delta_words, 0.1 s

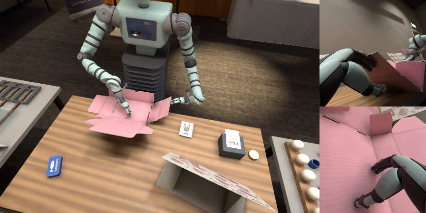R -189 895 674, 0 100 -1, 56 -1 -83, 71, tips 12 -2 105, 17 82 106, 4 81 104. L 102 842 703, -92 39 -7, 29 78 56, 44, tips 13 -11 104, 18 -68 105, 3 -68 105. Base. Camera 1689, 3 78 62, 100 -4 0

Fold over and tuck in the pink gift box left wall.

R left 1 down 7 away 1 tipaway 0 open 1t500499500i500500500m500501501 L right 13 down 17 away 3 tipaway 7 ccw 3 tipleft 2 open 1t500500500i501500500m500501500
